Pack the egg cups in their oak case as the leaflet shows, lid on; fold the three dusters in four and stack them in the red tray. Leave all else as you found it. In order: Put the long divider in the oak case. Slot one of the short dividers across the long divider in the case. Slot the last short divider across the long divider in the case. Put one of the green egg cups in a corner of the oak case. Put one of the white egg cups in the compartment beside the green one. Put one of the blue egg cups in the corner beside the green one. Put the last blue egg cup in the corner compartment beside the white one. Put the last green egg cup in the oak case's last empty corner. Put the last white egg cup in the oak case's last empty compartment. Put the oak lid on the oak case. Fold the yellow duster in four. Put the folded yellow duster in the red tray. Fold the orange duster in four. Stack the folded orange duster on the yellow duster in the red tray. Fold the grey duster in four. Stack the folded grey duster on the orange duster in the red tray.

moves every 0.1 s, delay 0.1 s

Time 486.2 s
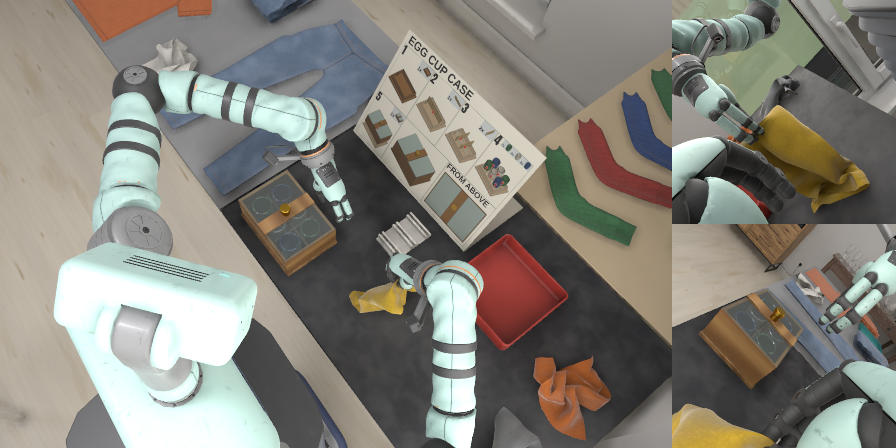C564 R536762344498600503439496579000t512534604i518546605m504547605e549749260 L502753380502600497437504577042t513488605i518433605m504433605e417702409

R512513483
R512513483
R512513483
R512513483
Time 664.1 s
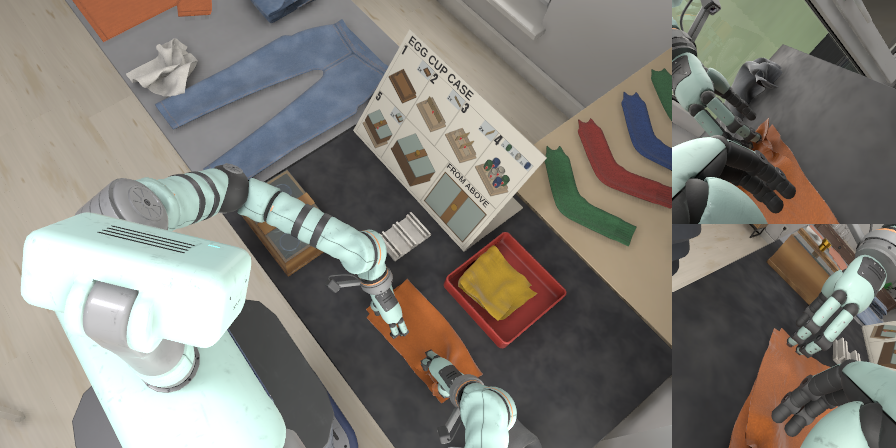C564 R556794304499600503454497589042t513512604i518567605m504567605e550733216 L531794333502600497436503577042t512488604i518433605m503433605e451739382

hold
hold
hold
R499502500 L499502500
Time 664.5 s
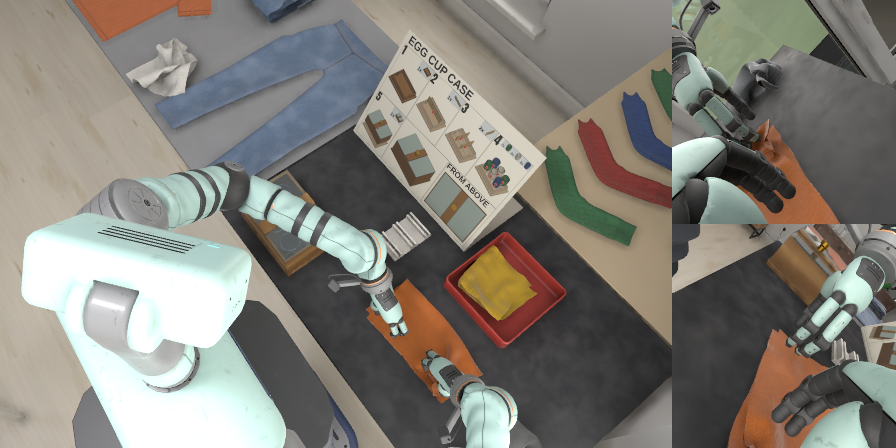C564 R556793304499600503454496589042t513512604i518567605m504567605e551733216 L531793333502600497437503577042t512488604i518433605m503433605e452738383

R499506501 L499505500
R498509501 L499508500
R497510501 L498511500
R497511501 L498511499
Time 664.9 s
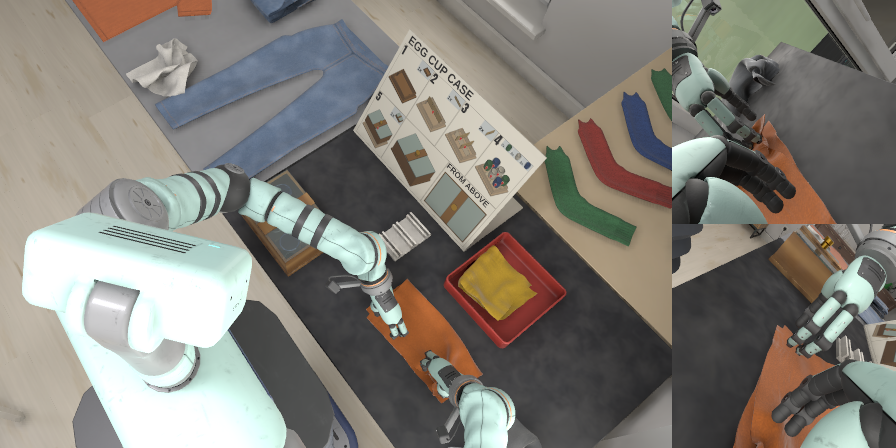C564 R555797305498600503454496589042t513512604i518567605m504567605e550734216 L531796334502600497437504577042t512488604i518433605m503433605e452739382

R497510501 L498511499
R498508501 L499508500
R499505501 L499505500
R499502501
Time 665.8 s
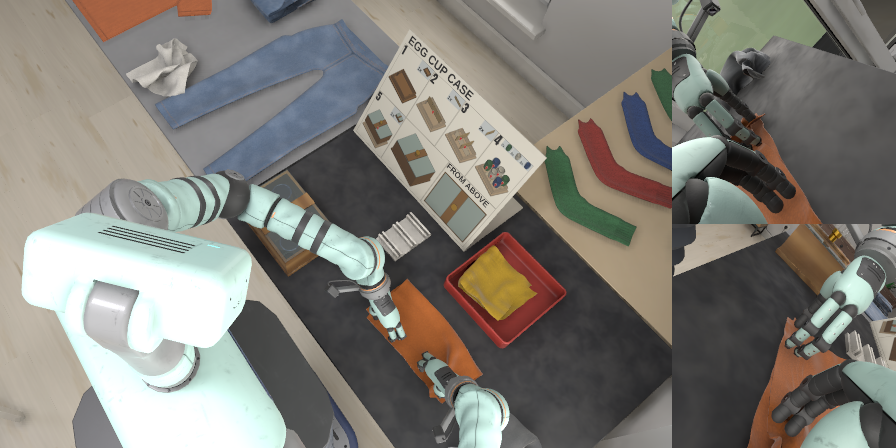C564 R555802305499600503454496589042t513512604i518567605m504567605e548737219 L531802333502600497437503577042t512488604i518433605m503433605e452741380

R499500499
hold
R499500500 L499499500
L499500500
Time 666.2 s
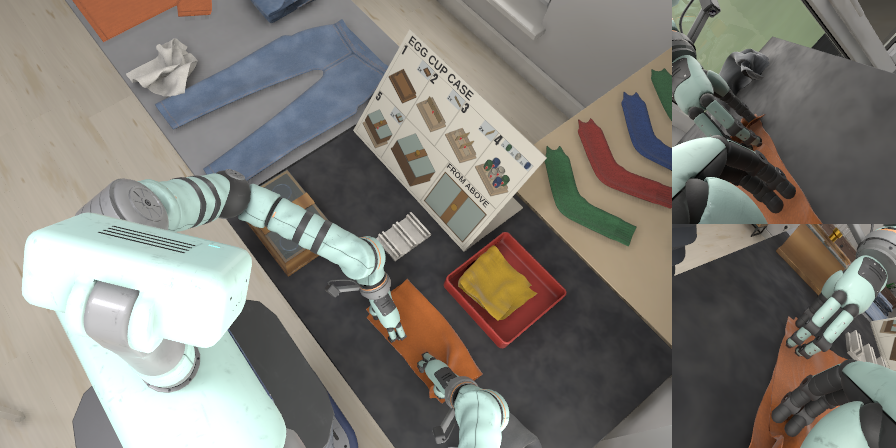C564 R555802305499600503454496589042t513512604i518567605m504567605e548737218 L531802333502600497437503578042t512488604i518433605m503433605e452741380

R499500500
R499500500t500498500i500502500m500502500
R499500500
R498500500t500497500i500503500m500503500 L499499501
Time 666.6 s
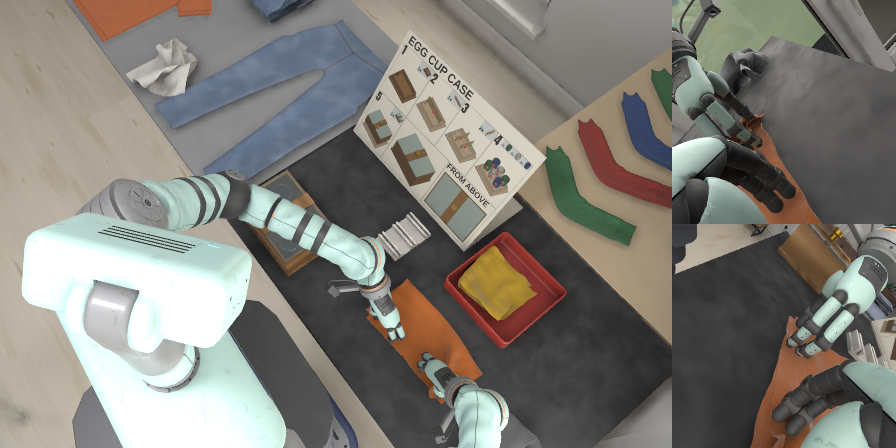C564 R555803305499600503454496589044t512511604i518568605m504568605e548737219 L531802333502600497437503578042t512488604i518433605m503433605e452741380

R498500500t500497500 L498499502
R498500499t500496500i500503500m500503500 L498499503
Rt501496500
Rt501495500i499502500m500502500 L499500502
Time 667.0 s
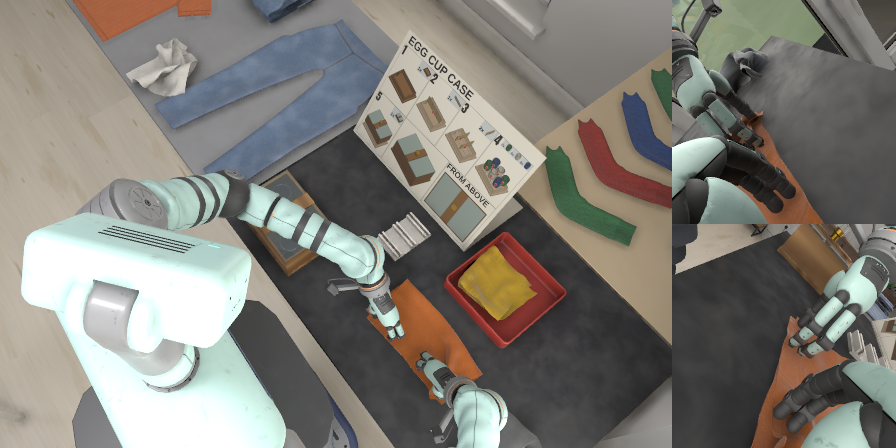C564 R554803305499600503454496589050t512508604i518571606m503571605e548737219 L531802334502600497437503578042t512488604i518433605m503433605e451741380

R499500499t501494500i499503500m500503500 L498499502
Rt501494500 L498499502
R498500499t501493500i500503500m500503500 L498499502
Rt501494500i500503500m500503500 L499500502
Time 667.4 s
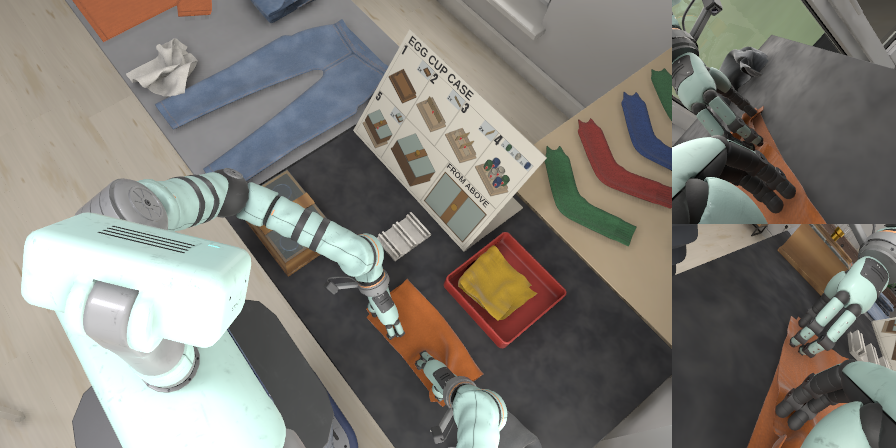C564 R554803305499600503454497589057t513504604i517573606m503573605e548737219 L530802335502600497437503578042t512488604i518433605m503433605e451740380

Rt501494500i500503500m500503500 L499500502
Rt501494500i500504500m500504501 L498500502
R498500499t500494500 L498500502
Rt500494499i500503500m500504500 L498500502t501501500
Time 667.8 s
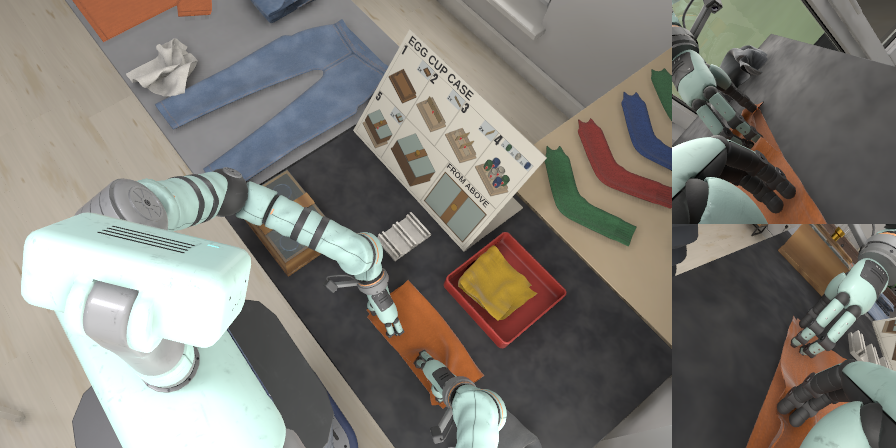C564 R554803305499600503454497589066t513499605i517578606m503577606e547737219 L530803336502600497437503578041t512487604i518433605m503433605e451740381

R498500498 L498500502
L499499502t500503500
R499500499 L499500502
Rt501499500 Lt500504500
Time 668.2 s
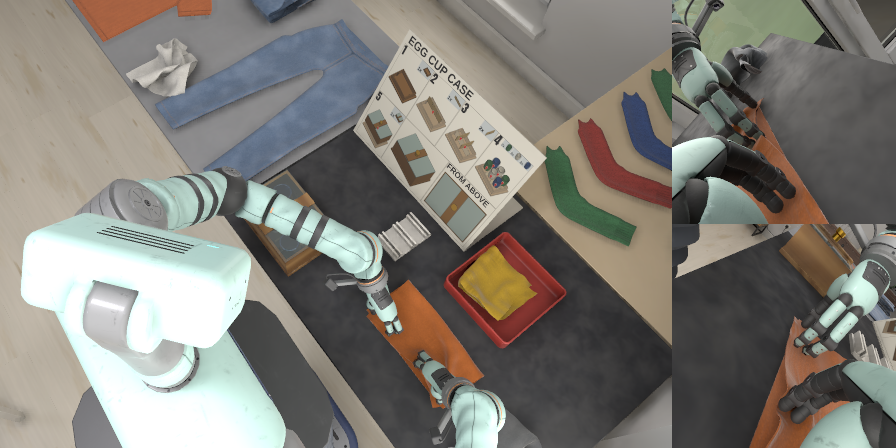C564 R554803305499600503454497589072t512495604i517580606m503580605e547737218 L530803337502600497437503578041t513487604i518433605m503433605e450740381

hold
Rt501500500
Rt501501500 Lt500504501
Lt499504501
R499499500t501502501 L499499499
R499494500 L499494500t499504500
R499489500 L499489500500500499500
R499485500500500501500t500502500 L499485500500499499500t500501500
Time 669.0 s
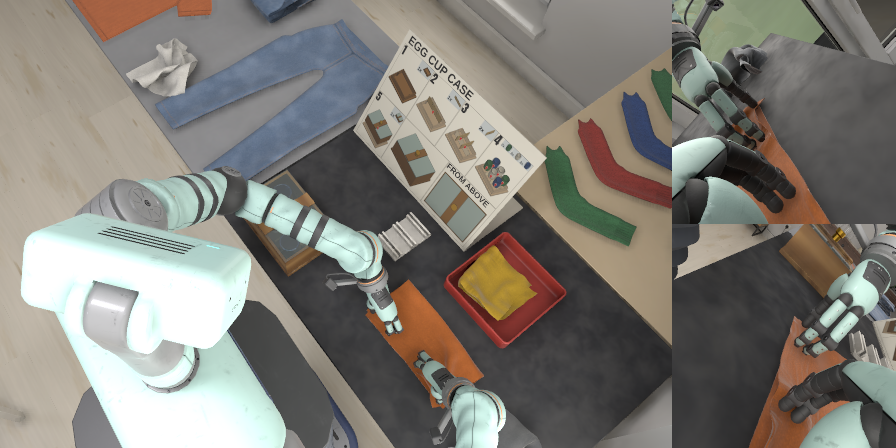C564 R554802305499600503454497589071t513497605i517580606m503580605e548737218 L530802337502600497437503578044t513490605i518433605m503433605e450740382

R499483500t500502500i500499500m500498500 L499484499t500498500
R501486502500498500500m500499500 L499488499
R505491506500496500500t500507501i500495500m500496500 L501493498
R509493510500495500500t499503500i500497500 L503495496
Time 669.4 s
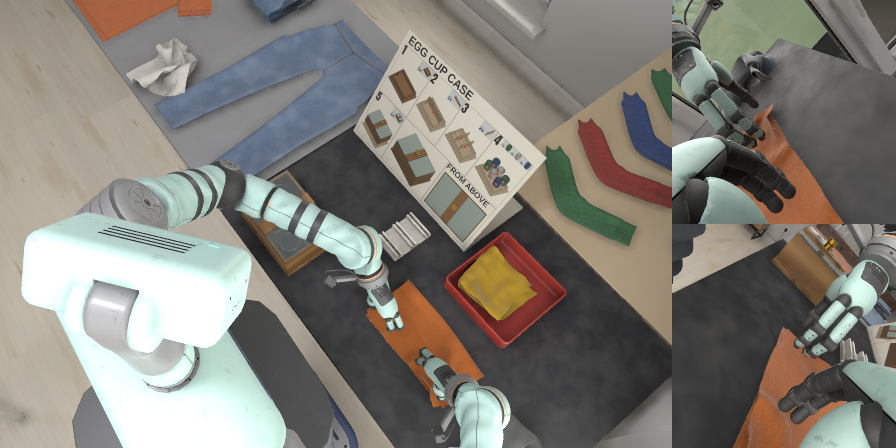C564 R554796305498600503453496588067t513499605i517579606m503579605e550734217 L530797337503600498437503577044t512490605i518433605m503433605e450738384

R511494514500495500500t500504500m500498500 L504495495
R513494516500495500500t500498499i500499500m500498500 L505495494t500499500
R514495517500495500500t500502499i500496500m500495500 L505496493
R513496518500495500500 L506497493
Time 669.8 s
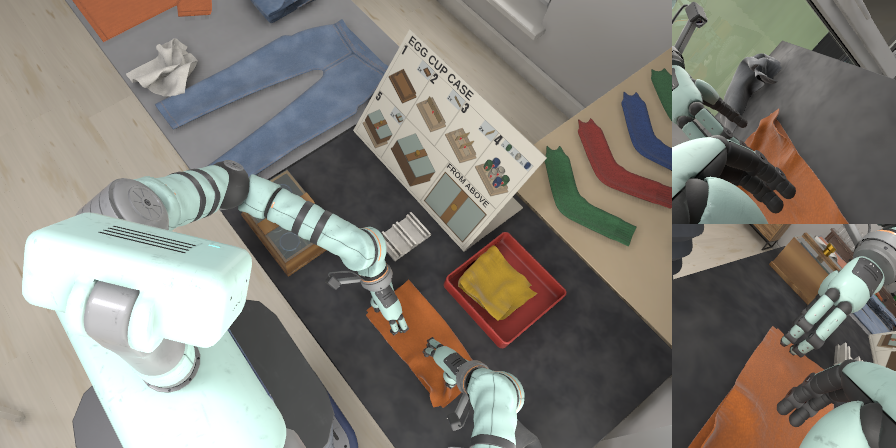C564 R559794311498600503446496584060t513503605i517576606m503577605e554733225 L532795335503600497437504577043t513489605i518433605m503433605e452738383

R511496517500496499500t500504500i500496500m500495500 L507497492
R507497515500496499500i500499500m500499500 L507498492
R503498514500497500500t500508500i500496500m500498500 L507498491
R500498514500498500500t500501500i501500500m500499500 L508498489
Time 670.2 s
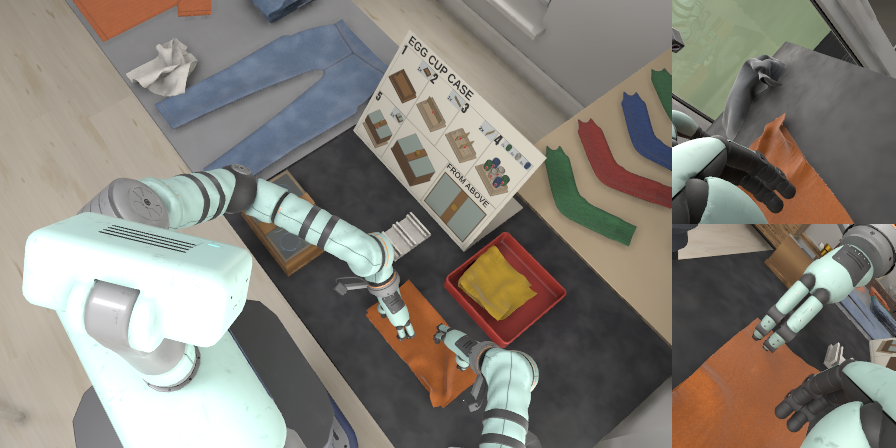C564 R564794319497600502440496580053t513506604i517572606m503571605e556732235 L535794332502600497437503577043t513489605i518433605m503433605e456738381

R498499513t500506500i500497500m500497500 L508499489
R496501514t500501500 L509500487
R495502514t500504500m500499500 L510501486
R494503515t500510499i500494499m500497499 L511501485
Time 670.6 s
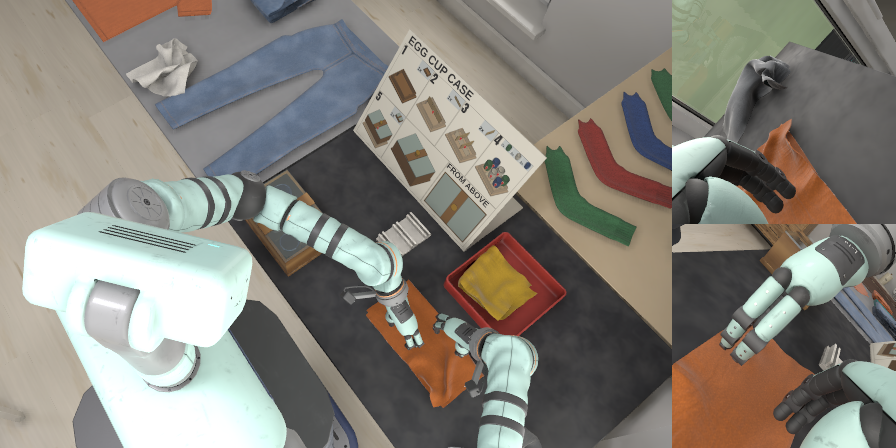C564 R564794325497600502439496579046t513511605i518569606m503569605e556732242 L540795327502600497437504577043t513489605i518433605m503433605e460739377

R494503514t500502500i500499500m500499500 L511501485
R495502511t500505500i500496500m500496500 L509501487
R495501508t500496500i500501500m500499500 L505501491
Rt500496500 L502500496
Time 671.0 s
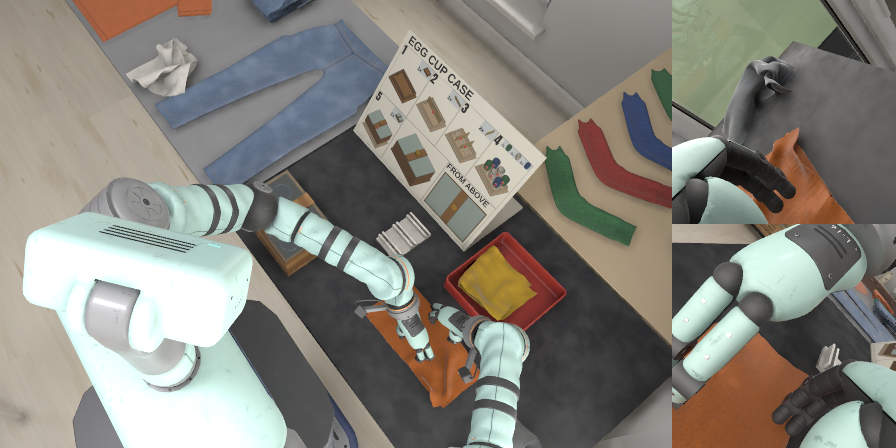C564 R562796331497600502439496579038t513516604i517566605m503567605e555733248 L545796321502600497437503577043t513489605i518433605m503433605e466739372

Rm500501500
hold
R499499500
hold
R499499500 L499499500
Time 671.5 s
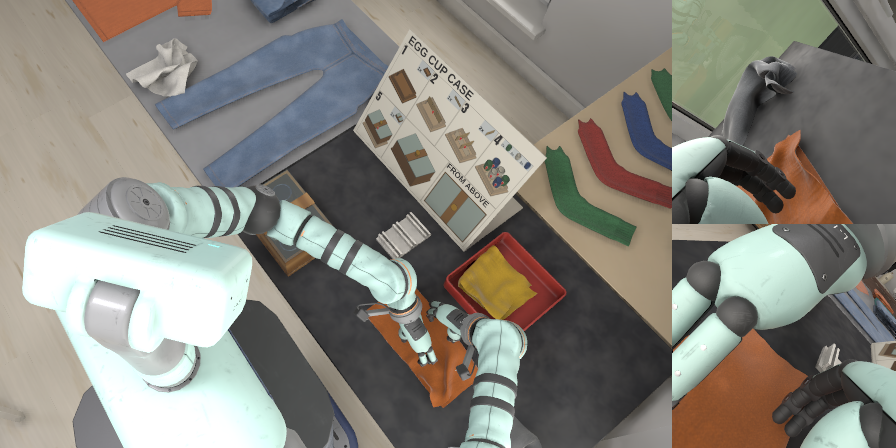C564 R561796332497600502439496579042t513512604i517566605m503567605e554734249 L546796320503600497437504577043t513489605i518433605m503433605e467739371

R499502500 L498502500
R499505500 L498505499
R499506499500501499500 L498507499
R499507499 L498507500
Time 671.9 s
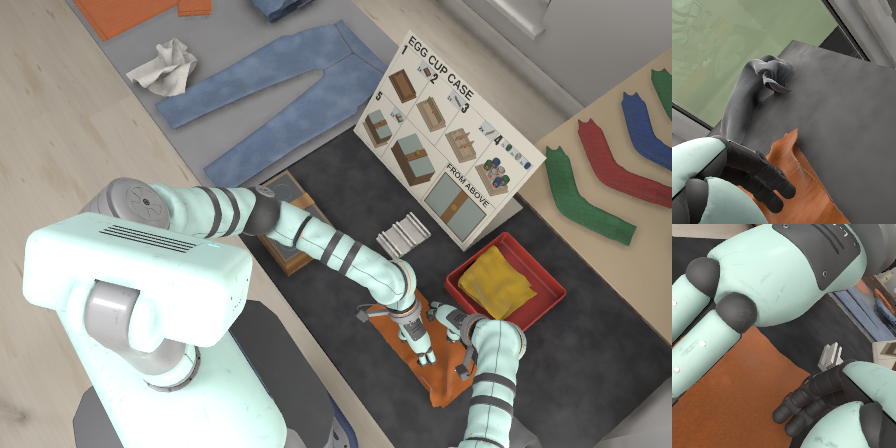C564 R561798332497600502439496579042t513512604i517566605m503567605e554734249 L545798320503600497437504577043t513489605i518433605m503433605e467739370

R499507500 L498507499
R499506500 L498506499
hold
L499499500
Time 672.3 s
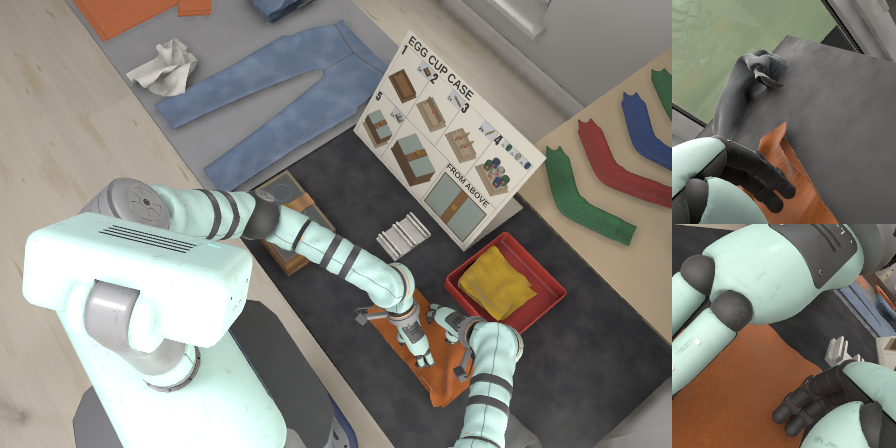C564 R561802332498600502440497580042t513512604i517566605m503567605e552735250 L545802320502600497437504577043t513489605i518433605m503433605e466740369

hold
hold
R499499500501500500500 L499499500
R499500500 L499500500
hold
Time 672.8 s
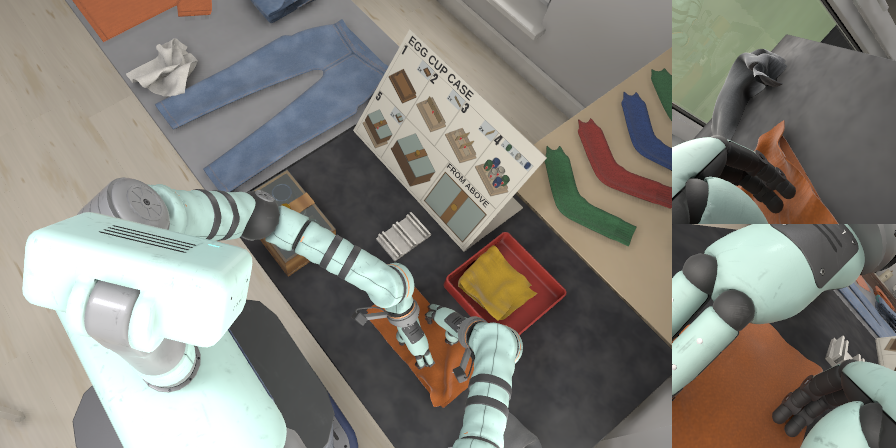C564 R561802332498600503440496580042t513512604i517566605m503567605e552736250 L545802320503600498437504577043t513489605i518433605m503433605e466741368

R499501499 L499500500
R499501499
R499501500 L499500499
R499501500t500501500 L499500499t500498500i500502500m500502500
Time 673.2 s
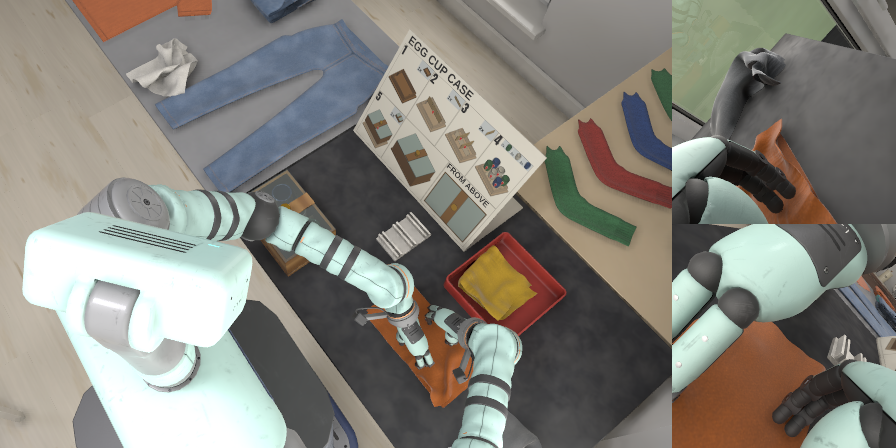C564 R561803332498600503440496580042t513512604i517566605m503567605e552736250 L545802320503600497437504577043t513489605i518433605m503433605e466741368

R499501500t500507500i500496500m500498500 Lt500494499i500503500
Rt501514498i500492499m500496499 L499500500t501487498i500508499m500504499
R499502500t501519497i500489498m500494499 Lt501482496i500511498m500506498
R499502500500500500500t501514497m500495499 L500500500t501488498i500508499m500506499
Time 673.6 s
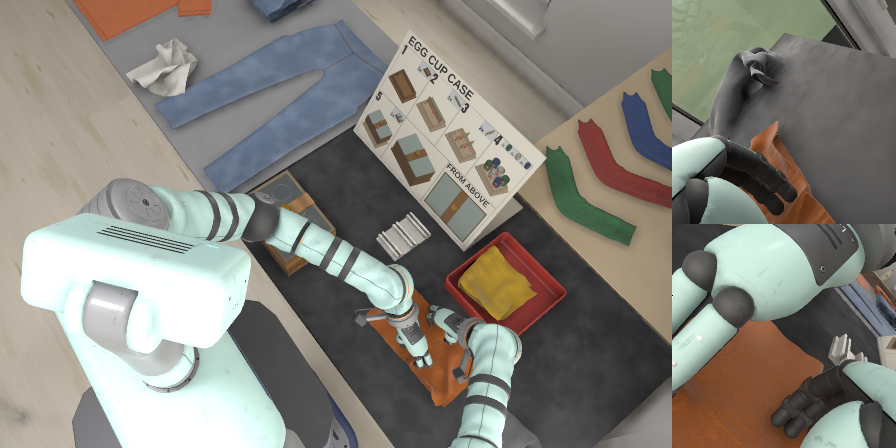C564 R561803332498600503440496580026t513522603i517559604m504563604e551736251 L545803319503600498437504577026t513478603i518440604m503437604e466741368

R498500500t500506499i500496500m500496500 L500500500t500495500
R498500500t500499501i500500501 L499500500t500502501i500500501m500503501
Rt499496502i500501501
R499501499m500499501 L499501500t499503501
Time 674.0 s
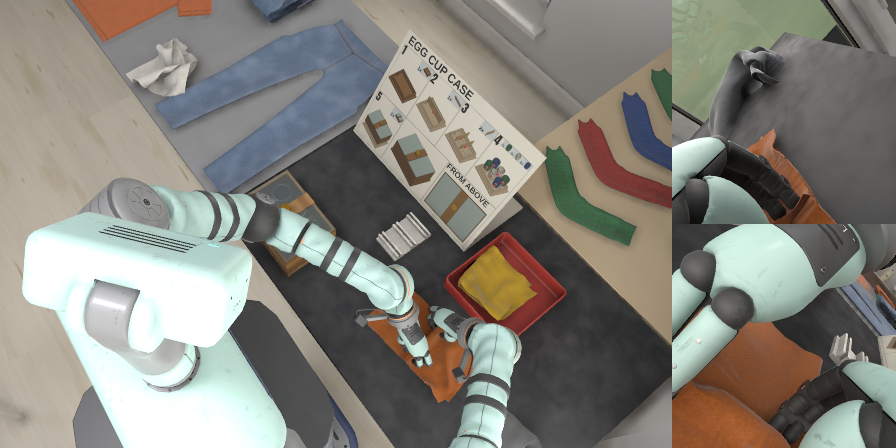C564 R561804332498600503440496580017t514528602i517555604m504560604e551736251 L545803319503600497437504577017t514473603i518444604m503442605e466741368

R499502499t499496502 Lt499503501m500502500
Rt500495502 L499501501t499503501m500501500
Rm500499500 Lt500504501
Rt500495501i500501501 L499502501
Rt499493501i500503501m500501500 Lt499506501i500497500m500499500
Rt499490501i500505500m500502500 Lt499509502i500495501m500496501
Rt499489501i500507500m500504500 Lt499510502i500493501m500495501
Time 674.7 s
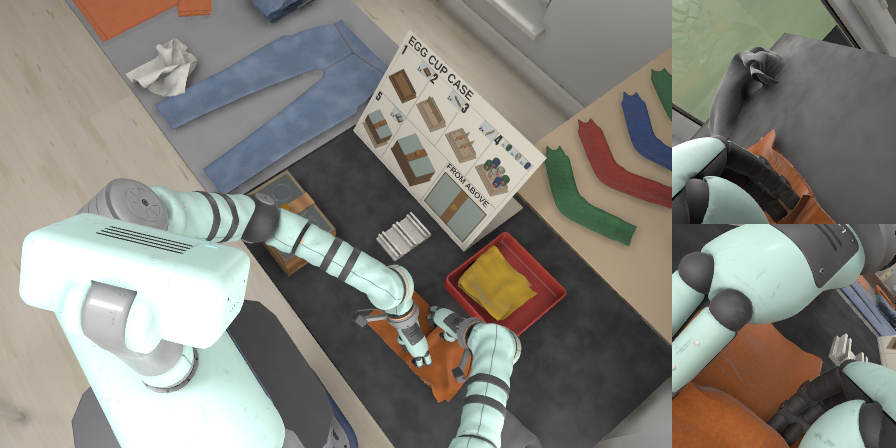C564 R561803332498600503440496580017t513527603i517556605m503559605e551736251 L545803319503600497437504577018t513474603i518444604m503443605e467741367

Rt500488502 Lt499511501m500495500
Rt500488502i500505501m500503501 L499502501t500511501i500495500m500496499
Rt500487502 Lt500512501i500496500m500497500
Rt500487501i500501500 Lt500512501m500499500
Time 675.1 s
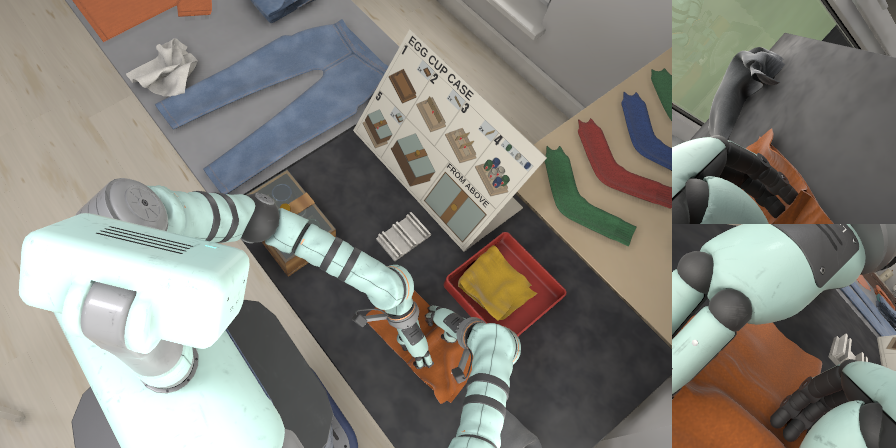C564 R561803332498600503440496580027t513523603i517563605m503563605e551736251 L545803319503600497437504577028t513478603i518438605m503438605e467741367

Rt500493501i500497500m500498500 Lt500505501i500501500m500502500
Rt500498501i500498500m500499500 Lt500497500i500503500m500502500
Rt500505500i500496499m500497499 Lt501489498i500507499m500503499
R500502499t501511498i500493498m500496498 Lt501483496i500511498m500504499
